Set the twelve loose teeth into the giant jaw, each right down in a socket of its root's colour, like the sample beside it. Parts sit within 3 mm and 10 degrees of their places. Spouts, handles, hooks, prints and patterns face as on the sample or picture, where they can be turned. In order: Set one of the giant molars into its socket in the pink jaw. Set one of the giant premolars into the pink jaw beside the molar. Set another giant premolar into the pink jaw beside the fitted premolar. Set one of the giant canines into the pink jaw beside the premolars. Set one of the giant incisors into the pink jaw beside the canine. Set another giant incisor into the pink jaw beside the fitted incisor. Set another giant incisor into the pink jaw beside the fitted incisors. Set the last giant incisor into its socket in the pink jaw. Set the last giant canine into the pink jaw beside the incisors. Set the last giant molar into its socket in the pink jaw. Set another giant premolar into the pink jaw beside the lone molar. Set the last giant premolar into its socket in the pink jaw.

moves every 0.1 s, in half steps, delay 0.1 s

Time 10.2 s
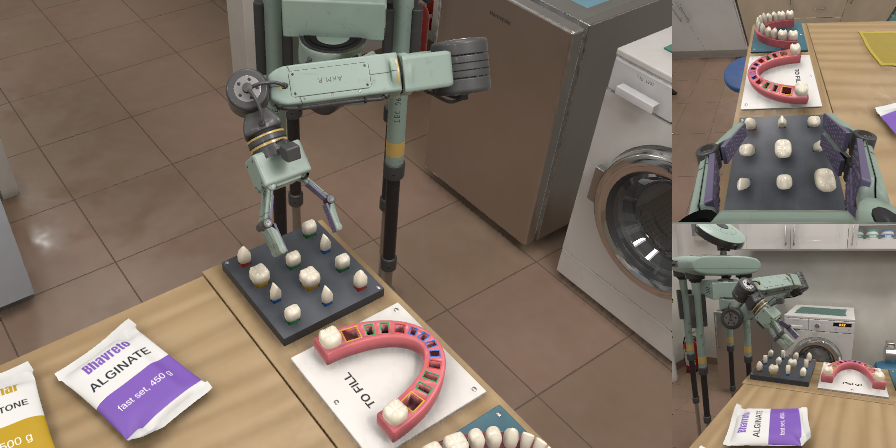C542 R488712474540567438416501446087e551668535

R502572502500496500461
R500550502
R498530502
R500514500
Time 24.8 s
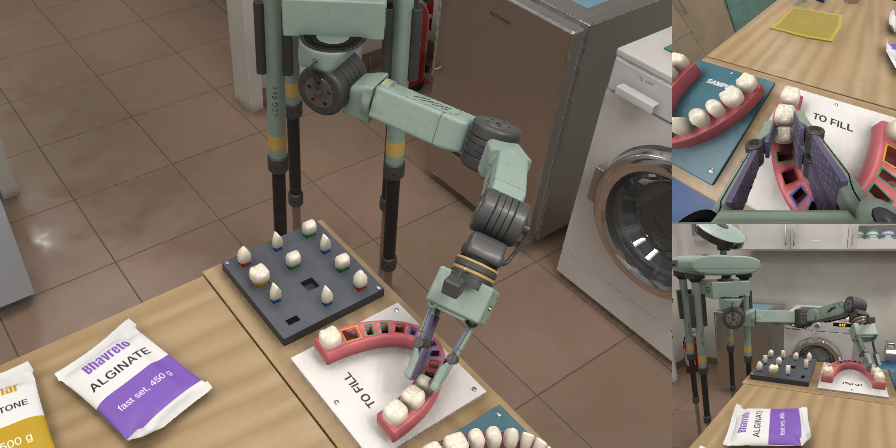C542 R532724419458566437417500556023e571714542

R502500500502500500515
hold
hold
hold
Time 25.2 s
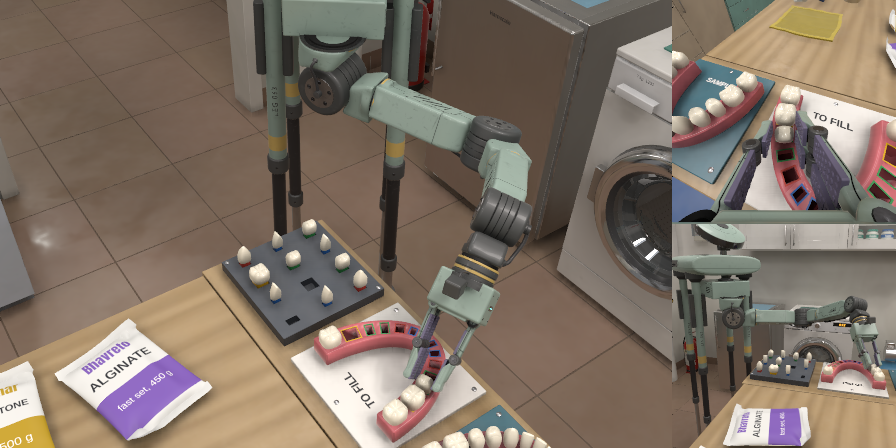C542 R532724419458566438417499556032e571713541

hold
hold
R500492500
R500476500
R494458513500496500500
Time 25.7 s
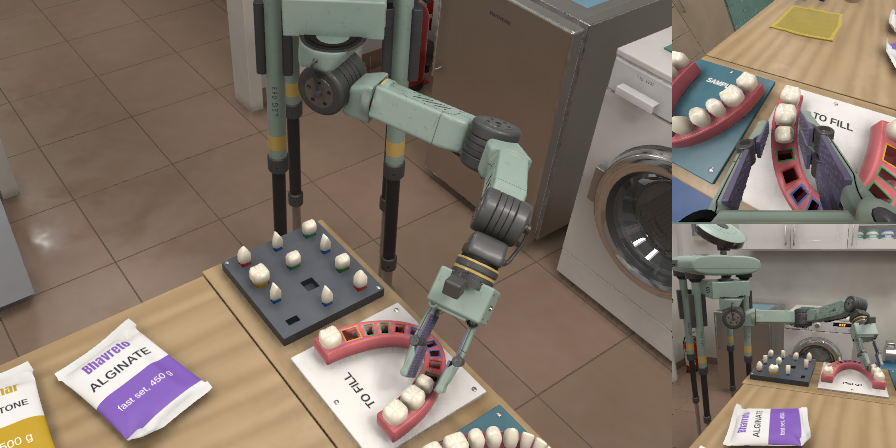C542 R532724419458566438417499556038e571713541

R481448537500490500500
R472456556500480498500
R468476565500470498500
R468494567500464500500
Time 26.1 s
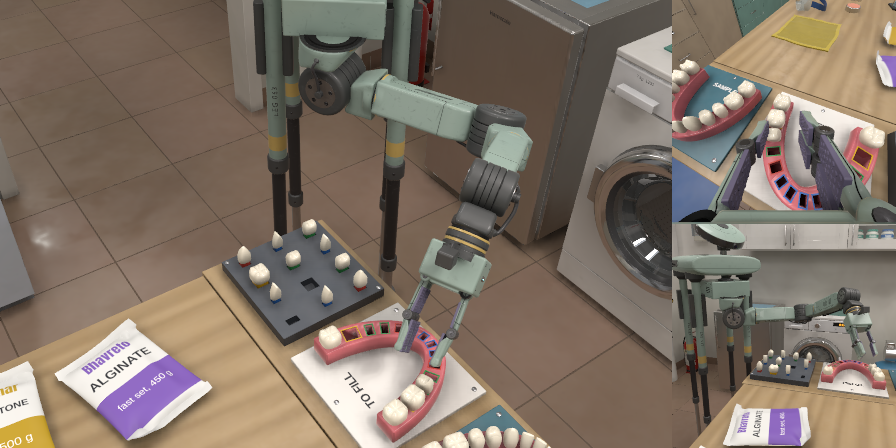C542 R529715425463566435413500549038e574707546

R467502569500460500500
R468500567502462500500e515466539
R468500565502462500500
R468500563502462502500
